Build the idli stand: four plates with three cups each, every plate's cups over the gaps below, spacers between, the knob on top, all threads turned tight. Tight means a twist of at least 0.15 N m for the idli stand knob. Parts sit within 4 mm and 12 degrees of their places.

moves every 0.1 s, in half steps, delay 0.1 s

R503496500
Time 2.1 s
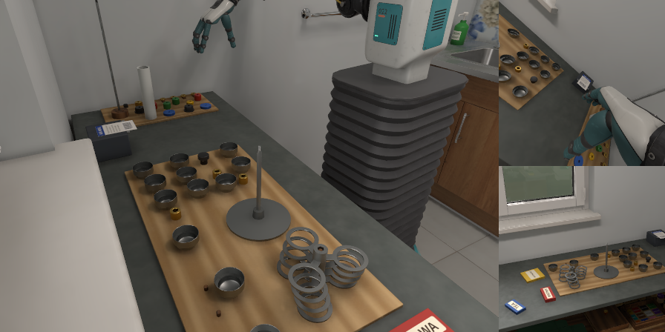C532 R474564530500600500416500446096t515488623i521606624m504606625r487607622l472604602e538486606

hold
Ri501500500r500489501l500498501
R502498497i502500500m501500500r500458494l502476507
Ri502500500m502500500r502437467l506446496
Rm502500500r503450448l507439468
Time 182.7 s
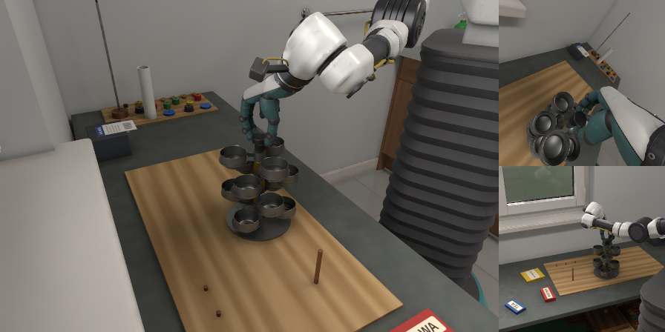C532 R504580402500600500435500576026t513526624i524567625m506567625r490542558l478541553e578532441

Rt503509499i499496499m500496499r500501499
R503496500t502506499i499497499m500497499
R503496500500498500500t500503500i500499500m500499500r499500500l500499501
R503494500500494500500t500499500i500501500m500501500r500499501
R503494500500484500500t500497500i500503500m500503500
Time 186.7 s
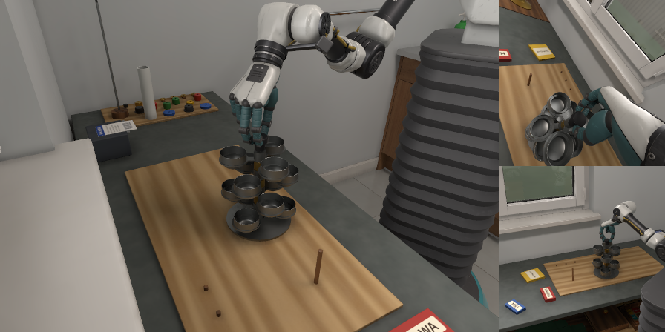C532 R504579402501600500441500419025t514526624i524566625m507567625r491540560l479540554e573558472

R503496500502604501500t503508498i499496499m500498499r499501498l500500498
R504496498502604501500t502507499m500499500l500501499
R504496498500604500500t502506499i499496499r500502500
R501496498501604498500r500502500
R501496498503598500500t503507499
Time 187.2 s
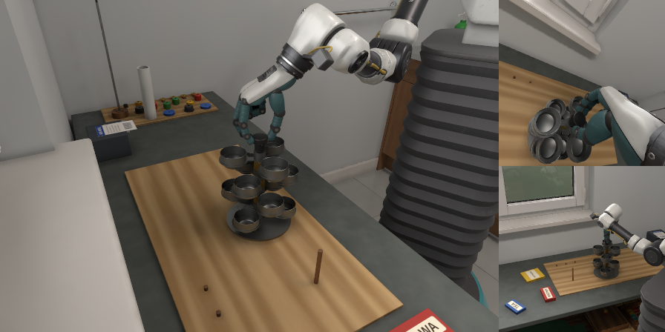C532 R504579402500600499400500499027t514526624i524567625m507567625r490541558l479541552e584555457

R504496498503592500500l500499501
R503496500502580501500
R503496500500562500500t504506499i499497499r500500501
R503496500501546498500
R502494501501524498500t504505499r500499502l500500501
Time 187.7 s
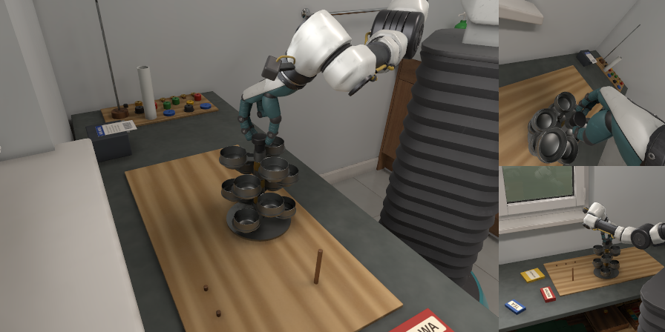C532 R504580402499600499427500569027t514525624i524567625m507568625r490542558l478541553e579537443

hold
Rt504507498
Rt504508498i499496499m499497499r500501499l501500499
Rt503506499i500497499m500498499l500500499
R503496500500496500500t501502500i500499500m500499500r500500499l500501500
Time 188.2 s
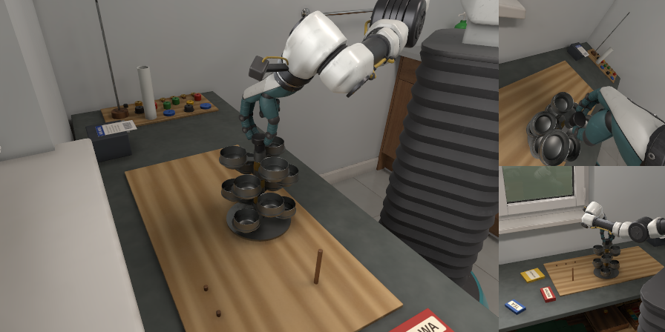C532 R504580402499600500435500576027t514526624i524567625m506567625r490541560l478541554e578532441

R503496500500492500500t500498500i500501500m501502500r500499501l500500501
R503496500500482500500t500496500i500504500m500504500
R503496500501468498500t500495500i500505500m500505500
R504496501501448498500
R503496502500430500500t500498500r500500502l500500502
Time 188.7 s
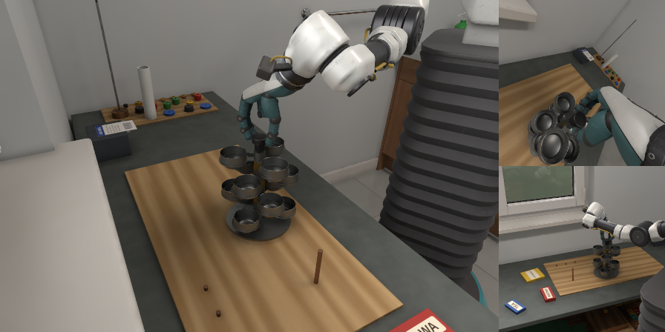C532 R504580402500600499426500567034t514522624i524571625m506571625r490541560l478540554e579537443

R505496504500416500500t501500500m500501500l500499504
R503496502500408500500r500500502
R502496501502400501500r500500502l501499503
R502496501500398503500r500500502
R502496501499396502500r500500502
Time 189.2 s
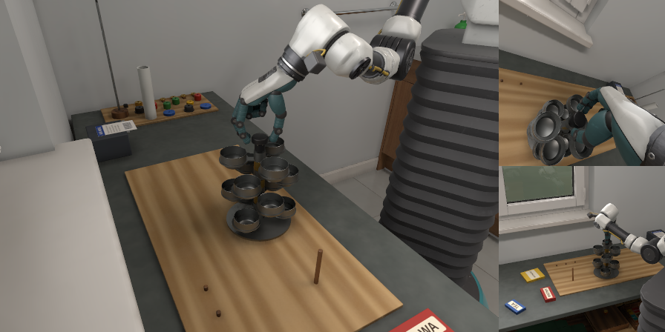C532 R504580402500600500400500497038t515520624i524573625m506573625r490541563l478539558e583555457

R503496500500396500500r500500502l500500501
R503494500500398500500
R503494500500398500500
R503496502500396500500r500499501
R503496502498398499500
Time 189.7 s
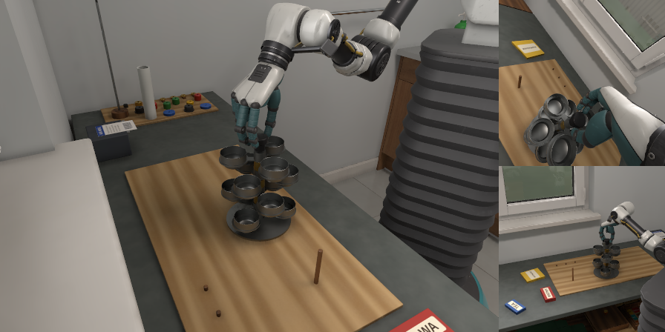C532 R504580402499600500444500417038t515520624i524573625m506573625r490541565l479539560e573558472

R502494501500400497500
R503494500501404498500
R503494500500414500500
R504494501498434499500
R504494501498456499500
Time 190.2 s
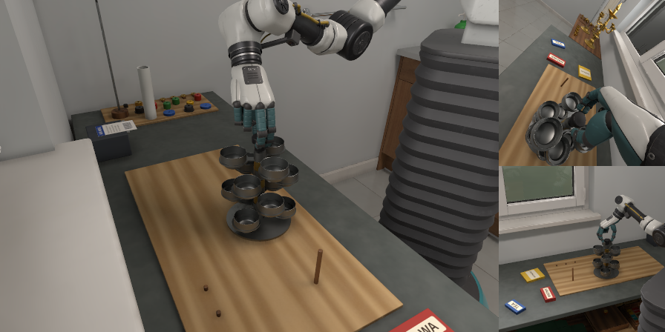C532 R504580402499600500528500404038t515520624i524573625m506573625r490540566l479539560e560542468

R506496502500478500500
hold
R503496502
hold
hold
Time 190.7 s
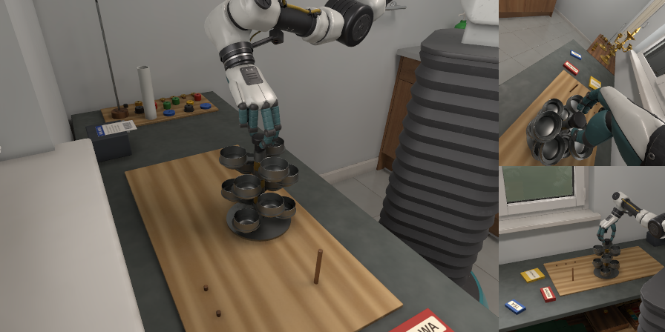C532 R504580402500600500547500412038t515520624i524573625m506573625r490540566l479539560e557535464

R503496500500502500500t500505500i500495500m500495500
R503496500500508500500
R503496502500518500500t500505500i500495500m500495500
R505496504500530500500i500499500m500499500
R503498502500552500500t501512497i499495498m500496498r500501498l500500498
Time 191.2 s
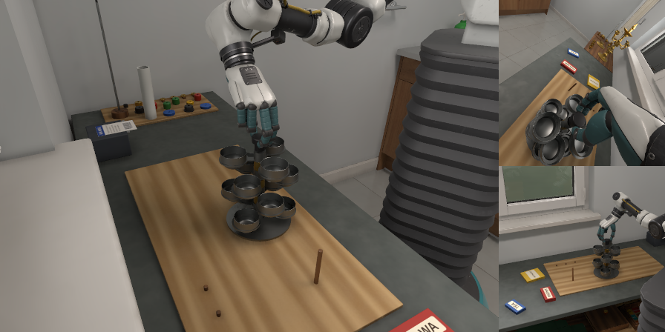C532 R504579402500600500541500409029t515524624i524568625m506568625r490540566l479539560e558537465

R504498501500572500500t503521494i499490497m500492496r500500497l501500497
R504496501500588500500t503521494i498490497m500491497
R506496499500596500500t503520494i498488497m500491497r500500497l501501497
R504496498499602502500r500500497
R504496498499602502500t503518495l500500498
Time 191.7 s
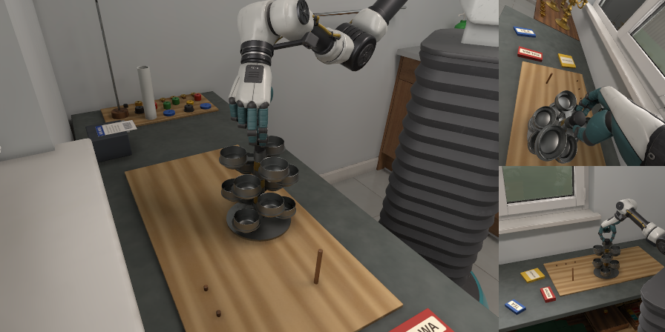C532 R504580402500600500476500403025t514527624i524568625m506567624r491540563l479539556e567554474

R504496498500604500500t503517495i499490498m499493498r500500497l500500498
R504496498500604500500t504516496i499491498l500500498
R504496498502604501500t504514496i499492498m500495498r499501497l500501498
R501496498503604500500t503512497i499494498l500501498
R502496497501604498500t503510498i499494499m500497499
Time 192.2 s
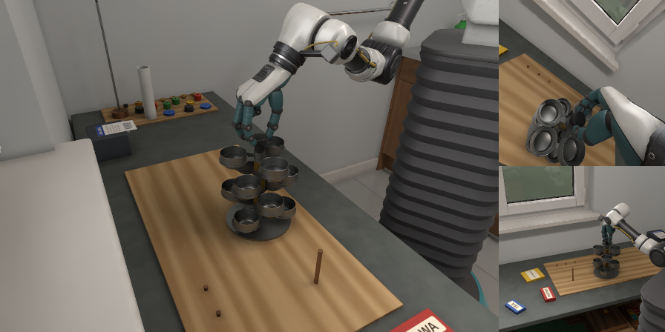C532 R504580403500600499407500463025t514527624i524567625m506566625r490540558l479540553e581559464

R502496497502602501500t503510498r500501499l500501499
R504496498502598501500l500501499
R504496498502590501500i499495499r500501499
R501496498501580498500t503509498m500498499r500501499
R501496498501564498500i499496499r500501499
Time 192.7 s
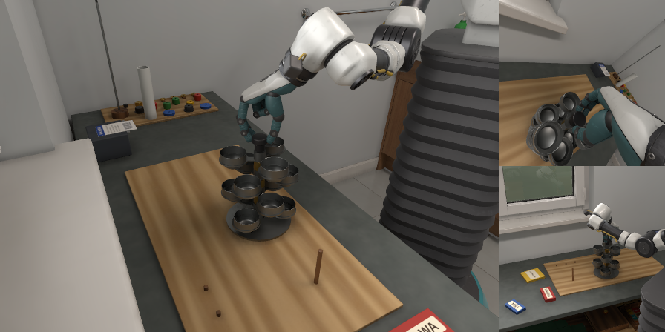C532 R504580402499600499413500549026t514526624i524567626m506566625r490542557l478542551e582545448

R503494500501546498500t504508499m500498500r500501499
R503494500500524500500
Rt505509498
hold
R503496500501500498500t505507498i500496499m501498499
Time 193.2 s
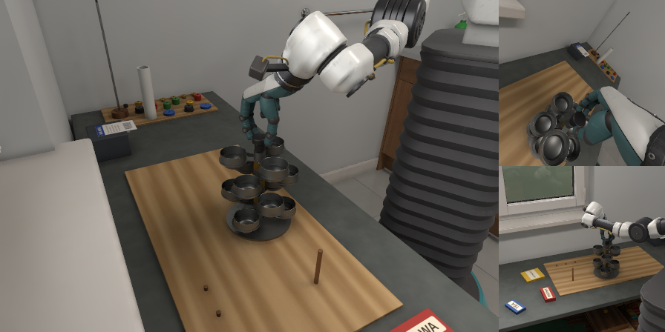C532 R504580402499600499435500576026t513526624i523567626m506567625r490543556l478542551e578532441

Rt504506499m501499499r500500501l500500501
hold
Rt503506499i499497499
R503496500500496500500t501502500i500499500m500499500r500500499l500500499
R503496500500490500500t500499500i500501500m500501500l500500499
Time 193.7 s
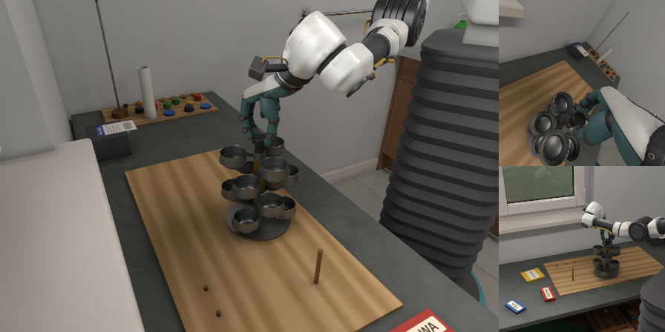C532 R504580402500600499435500576027t514525624i523567625m506567625r490543557l478542552e578532441

R503496500501480498500t500497500i500504500m500503500
R503496500501468498500t500496500i500505500m500505500
R503496502500448500500
R503496502500430500500t501498500r500499502l501499502
R505496504502418501500i500501500r500499504
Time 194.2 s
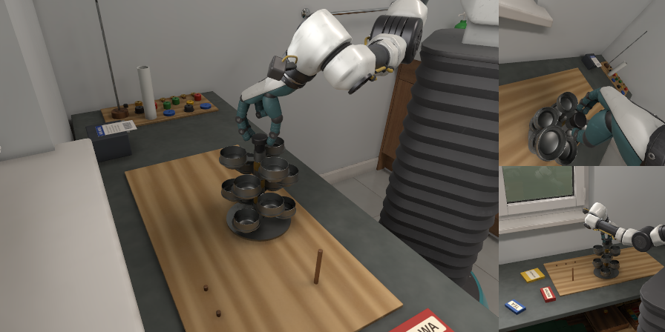C532 R504580402500600499415500553036t514521624i524572626m506572625r490542556l478542551e581542445

R504496501502406501500m500501501r500497505l501498506
R503496500500400500500r500499506l500499503
R502494501500398500500m500501500
R502496501499398502500r500501503l500500502
R502496501499396502500r500500502
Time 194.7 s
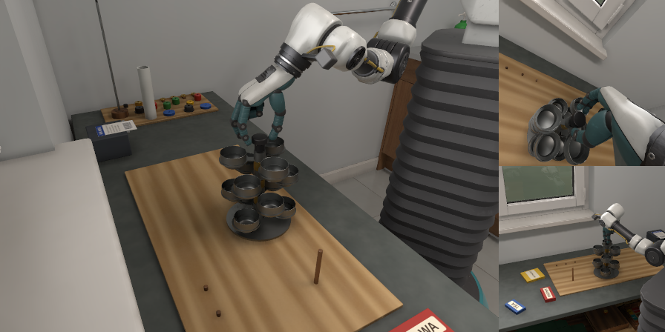C532 R504580402500600500405500469038t515521624i524573626m506573625r490540563l478540556e583557460

R503496500500396500500r500500502
R503494500500396500500l500500502
R503496500498396499500r500500501
R503496500500398497500
R502494501501400498500l501499501
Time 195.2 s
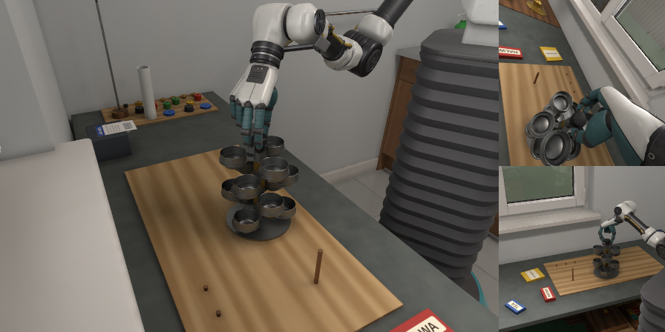C532 R504580402499600500469500405038t515521624i524573626m506573625r490540566l478540559e570556474

R502494501500404500500
R503494500498414499500
R504494501498434499500
R506494502500456500500
R506494502500478500500
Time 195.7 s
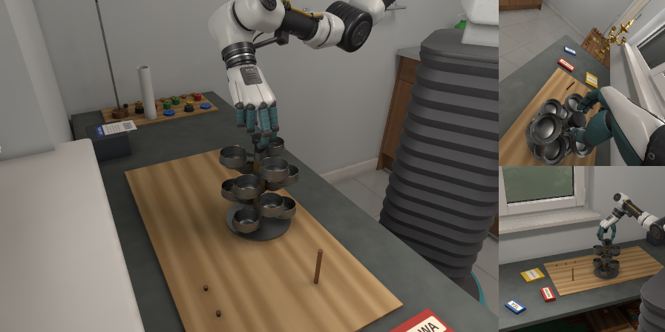C532 R504580402500600500542500409038t515521624i524573626m506573625r490540566l479539560e558538466

R504494501
hold
hold
hold
R503496500500504500500t500502500i500497500m500498500
R503496500500508500500t500505500i500494500m500496500
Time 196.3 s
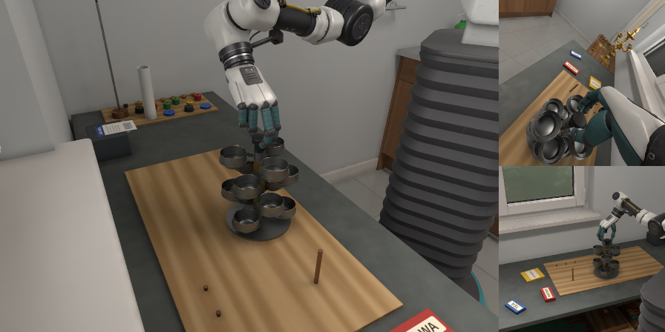C532 R504580402500600500547500412038t515521624i524573626m506573625r490540566l479539560e557534464

R503496502500516500500m500496500
R503496502500528500500t500504500m500496500
R503498502500552500500t501506499i500497499m500498499
R504498501502574501500t503517495i499491497m500493497r500500498l500500498
R506498502500590500500t504527491i498486496m500489496r500500497
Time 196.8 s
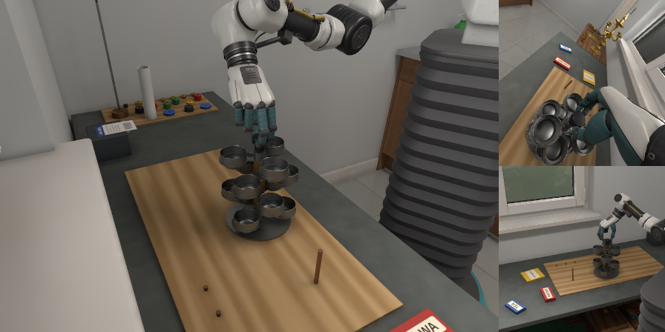C532 R504580402500600500526500403028t514525624i524568626m506568625r490540566l479539560e559542469

R506496499500596500500t504523492i498487496m500491497l501500497
R506496499500602500500t505523493i498485496m499491497r500500497
R504496498499602502500t505521494i498486496r500500497l501501497
R504496498499604502500t505519495i498487497m500492498
R504496498500606500500t505516496i498490498m500495499r499500497l500500498
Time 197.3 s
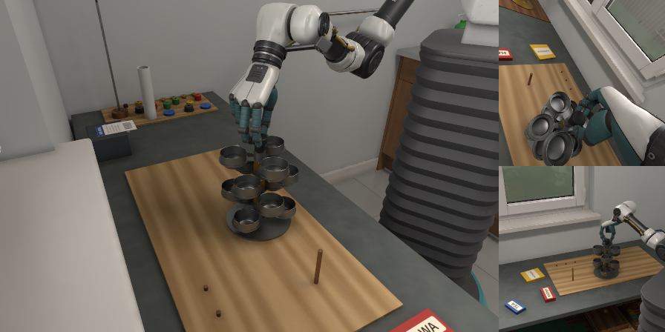C532 R504580403500600500442500418024t513527624i524567625m506566624r491540562l479539556e573558472

R504496498502604501500t504513497i498492498m500497499l500500498
R504498498502604501500t504510498i499494499m500499500r500501497l500500498
R502498497503604500500t504507499i499495499m501500500l500501498
R502496497501604498500t504506499i500496499m500501500
R502496497502596501500t504505499m500501500r499502500l500501500
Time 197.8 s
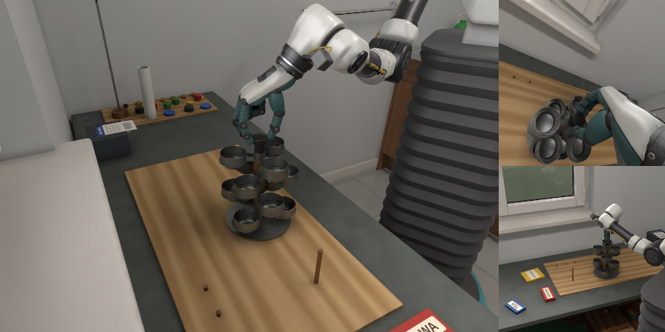C532 R504580403500600499400500499026t514526624i524567626m506566625r490541558l479540552e583555457

R502496497502590501500t504504499i499497499r499501501
R501496498502580501500t504506499l500500501
R503496500501564498500t504509498i499495499m500498499
R504494501501546498500t504514497i499494499m500495499r500501499
R504494501501526498500t504515496i499492498m500494498r500501498l500501499
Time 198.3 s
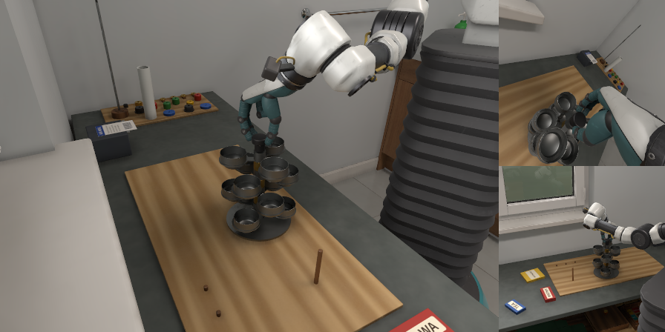C532 R504580402499600499427500568027t514525624i523567625m506568625r490542558l478541553e579537443

hold
Rt503514497l500501498
Rt503513497
Rt502509498i500494499m500496499
R503496500500496500500t501503500i500498500m500499500l500500501
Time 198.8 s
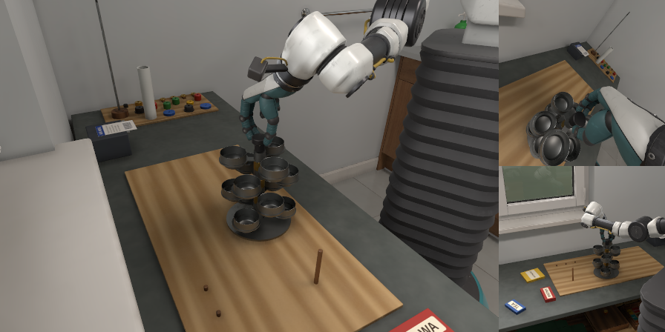C532 R504580402500600500435500576026t515526624i523567625m506567624r490543556l478542551e578531440

R503496500500492500500t500499500i500501500m500501500
R503496500499484502500t500497500i499503500m500503500
R502496501500472500500t500496500i500504500m500504500
R503498502500450500500
R503496502502432501500i500504500r500499502l500500501
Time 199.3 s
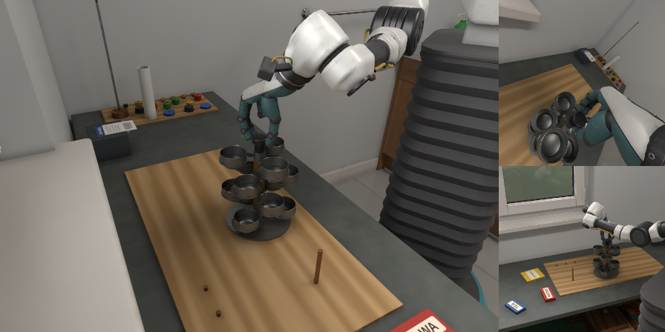C532 R504579402500600500423500564033t515522624i523570626m506571625r490543556l478542552e579537443

R505498504502418501500m500501500r500497503l501497503
R503496502500406500500m500501500r500497504l501499503
R503496502500400500500m500501500r500499506
R502496501499398502500l501498503
R503496500499398502500m500501500l501498503
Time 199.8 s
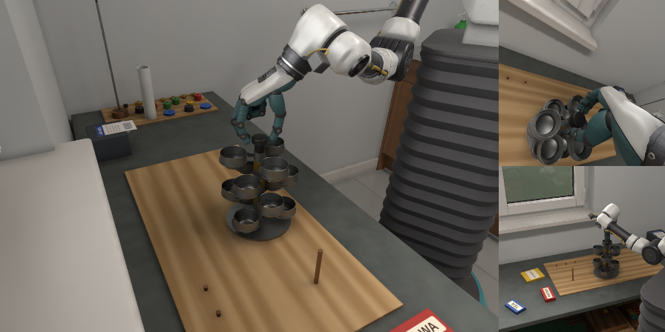C532 R504580402500600500401500488037t515521624i523574626m506572625r490540562l478540555e583555457

R503496500500398500500r500500502l501499503
R503496500500398500500r500500502
R502496501500396500500
R502496501500396500500l500500501
R502494501501396498500
